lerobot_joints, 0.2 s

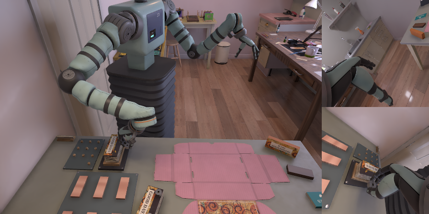R joints -17 67 -7 103 126 -136 -109, 152 -491 927, 1 0 -100, -98 17 -1, 16, tips 13 25 104, 20 54 105, 5 53 104. L joints 37 3 3 104 45 -128 53, 526 183 1116, 0 0 -100, -100 0 0, 81, tips 13 10 103, 18 -89 104, 3 -90 105. Torso joints 401. Base. Camera 526 -971 1519, -34 75 -57, 92 40 -3
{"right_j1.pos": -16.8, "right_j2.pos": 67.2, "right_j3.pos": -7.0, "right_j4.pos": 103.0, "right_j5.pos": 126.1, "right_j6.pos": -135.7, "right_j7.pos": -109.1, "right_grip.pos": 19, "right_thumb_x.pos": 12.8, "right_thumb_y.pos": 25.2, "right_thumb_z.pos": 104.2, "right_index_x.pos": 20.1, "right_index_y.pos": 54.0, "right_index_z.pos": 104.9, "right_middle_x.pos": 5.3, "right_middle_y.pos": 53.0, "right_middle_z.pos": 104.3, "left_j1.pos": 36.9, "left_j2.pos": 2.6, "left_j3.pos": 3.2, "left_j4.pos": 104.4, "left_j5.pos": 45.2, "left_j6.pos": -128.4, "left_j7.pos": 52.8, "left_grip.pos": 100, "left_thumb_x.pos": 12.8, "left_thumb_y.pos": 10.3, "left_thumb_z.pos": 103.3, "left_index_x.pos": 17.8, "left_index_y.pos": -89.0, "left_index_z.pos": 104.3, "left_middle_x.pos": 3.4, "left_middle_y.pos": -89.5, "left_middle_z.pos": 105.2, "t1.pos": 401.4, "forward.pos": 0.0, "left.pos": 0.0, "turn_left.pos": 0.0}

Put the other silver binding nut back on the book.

{"right_j1.pos": -24.2, "right_j2.pos": 66.8, "right_j3.pos": -5.0, "right_j4.pos": 111.3, "right_j5.pos": 114.2, "right_j6.pos": -138.6, "right_j7.pos": -123.9, "right_grip.pos": 1, "right_thumb_x.pos": 13.8, "right_thumb_y.pos": 34.6, "right_thumb_z.pos": 101.9, "right_index_x.pos": 19.6, "right_index_y.pos": 49.2, "right_index_z.pos": 104.0, "right_middle_x.pos": 5.2, "right_middle_y.pos": 49.7, "right_middle_z.pos": 102.9, "left_j1.pos": 36.9, "left_j2.pos": 2.6, "left_j3.pos": 3.2, "left_j4.pos": 104.4, "left_j5.pos": 45.2, "left_j6.pos": -128.5, "left_j7.pos": 52.9, "left_grip.pos": 100, "left_thumb_x.pos": 12.8, "left_thumb_y.pos": 10.3, "left_thumb_z.pos": 103.3, "left_index_x.pos": 17.8, "left_index_y.pos": -89.0, "left_index_z.pos": 104.3, "left_middle_x.pos": 3.4, "left_middle_y.pos": -89.5, "left_middle_z.pos": 105.2, "t1.pos": 401.0, "forward.pos": 0.0, "left.pos": 0.1, "turn_left.pos": 0.0}
